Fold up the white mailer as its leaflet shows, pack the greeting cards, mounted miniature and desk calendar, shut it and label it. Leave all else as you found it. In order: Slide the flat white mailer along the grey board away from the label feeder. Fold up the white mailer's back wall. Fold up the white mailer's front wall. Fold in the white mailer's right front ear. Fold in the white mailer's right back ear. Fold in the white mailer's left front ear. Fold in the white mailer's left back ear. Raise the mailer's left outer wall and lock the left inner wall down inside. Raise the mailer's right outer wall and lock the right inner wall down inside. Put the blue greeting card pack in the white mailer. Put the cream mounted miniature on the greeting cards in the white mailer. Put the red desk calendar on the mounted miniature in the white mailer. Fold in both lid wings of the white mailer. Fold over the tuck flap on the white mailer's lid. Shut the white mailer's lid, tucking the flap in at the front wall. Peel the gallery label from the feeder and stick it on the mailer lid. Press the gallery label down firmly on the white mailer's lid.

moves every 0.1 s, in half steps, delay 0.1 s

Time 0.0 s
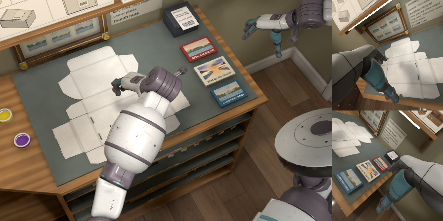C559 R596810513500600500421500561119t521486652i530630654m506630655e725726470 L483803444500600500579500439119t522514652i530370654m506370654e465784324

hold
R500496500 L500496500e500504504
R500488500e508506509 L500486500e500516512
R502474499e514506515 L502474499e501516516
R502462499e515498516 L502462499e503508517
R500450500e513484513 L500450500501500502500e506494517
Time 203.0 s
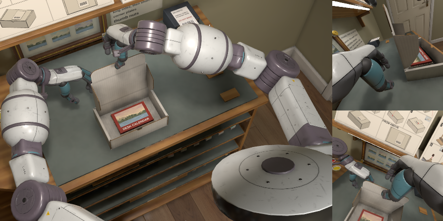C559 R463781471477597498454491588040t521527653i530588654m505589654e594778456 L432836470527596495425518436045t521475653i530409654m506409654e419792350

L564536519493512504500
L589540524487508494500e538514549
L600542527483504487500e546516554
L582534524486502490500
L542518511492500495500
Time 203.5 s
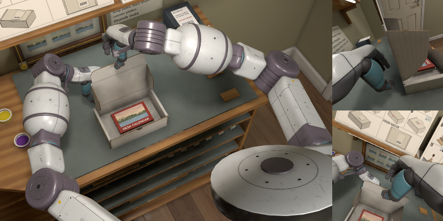C559 R463781471477597498453491588040t521527653i530588654m505589654e594778456 L452845475528595485420514442045t521475653i530409654m506409654e427795360

hold
hold
hold
hold
hold
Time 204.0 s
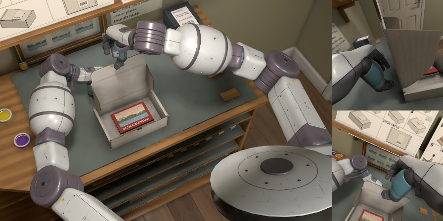C559 R463781471477597498453491588040t521527653i530588654m505589654e594778456 L454846475528594483420514441045t521475653i530409654m506409654e430796362

R501502502
R501502502 L500500500
hold
hold
R498520501t500501500i500499500m500499500 L505502497
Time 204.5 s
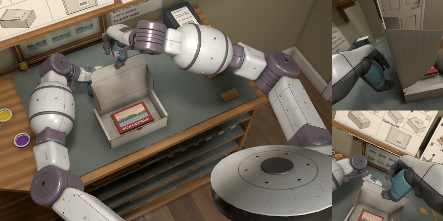C559 R463782471477597498453491588040t521527653i530588654m505589654e594779456 L454847476528594483420514441045t521475653i530409654m506409654e430796362

R498540501t500504500i500496500m500495500 L512504493
R498550501t500505500i500496500 L512506490
R500540500t500505500i500496500m500495500 L512504490
R500532500t500504500i500496500m500495500 L512502490
R501526497t500504500i500496500m500495500 L515504490499502498500
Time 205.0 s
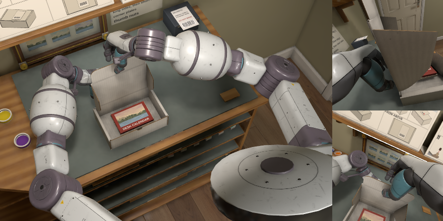C559 R463791471477597498453491588030t521533653i530583654m505583654e595783455 L457847474528594483420513441045t521475653i530409654m506409654e429797360

R499514498t500504500i500496500m500495500
R500508500t500504500i500496500m500495500 L503502498
Rt500504500i500496500m500495500
Rt500504500i500495500m500495500
Rt500504500i500495500m500495500
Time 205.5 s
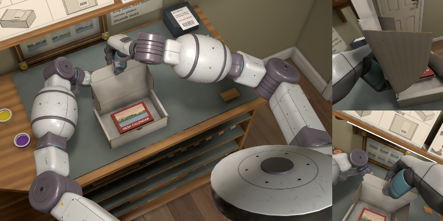C559 R463793471477597498453491588016t522539653i530576655m505574654e596786454 L459848473529594483420514442045t521475653i530409654m506409654e429798359

Rt500505500i500495500m500495500
Rt500505500i500495500m500495500
R502500499503500501500t500505500i500495500m500495500
R505502492513500506500t499505500i500495500m500495500e517504501
R508506483527500513500t499505500i500495500e534518497
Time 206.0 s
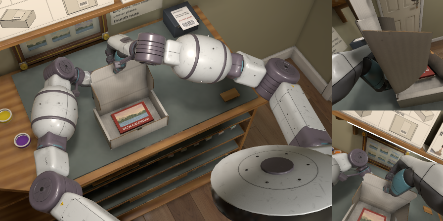C559 R463793471476597501454487588002t522546654i530569655m505567655e597786454 L458848473529594483420514442045t521475653i530409654m506409654e429798359

R512508478535500518500t500505498i500497499m500498499e543528494
R512510478536500520500t502516494i500490496m501495497
R510512479536500520500t503526489i499483492m501491495
R509512480535500518500t504529487i499481491m501490494
R507514481535500518500i499480491m501489495
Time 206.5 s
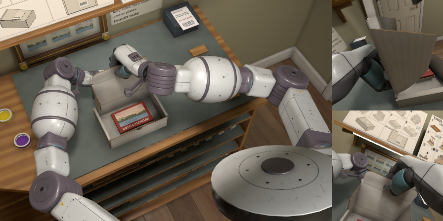C559 R465794467461587530459454579000t522549652i530567654m506566654e607794452 L459848473529594483420514442045t521475653i530409654m506409654e429798359

R508516483536498520500t503528488e533540484 L500500500
R509518480536498520500e533542481
R507520481536500520500m500489494e529546479
R505522482536500520500e526548474
R505526485536500520500e525550472
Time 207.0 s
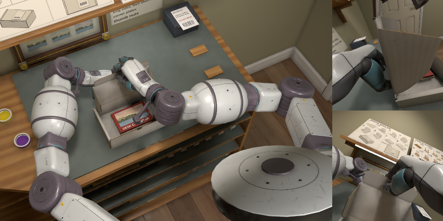C559 R467796463449568552468429562000t522549652i531568655m505566654e613802448 L459848472529594483420514442045t521475653i530409654m506409654e428799359

R505528485536498520500e524548471
R505530485536500520500e521548470
R504534488535500518500e518546469
R502538489537500517500e515544471
R502542492537500517500e511542472
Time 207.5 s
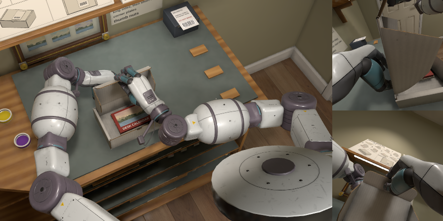C559 R469799460439537571483407533000t522550652i532568655m505567654e620815440 L459848472529594483420514442045t521475653i530409654m506409654e429798359

R501546494535500518500t503526489i497478490m502487494e506538475
R498546497533500519500e498532478
R498548497532498517500
R496534498521498510500
Rt503528488i495482491
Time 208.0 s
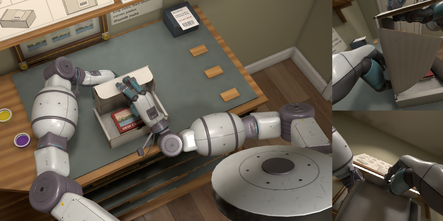C559 R470806458436506577497400506000t523548653i534565654m506567654e620822435 L459848473529594483420514442045t521475653i530409654m506409654e429799359

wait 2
R495510503
hold
L498502501
L497504502
hold
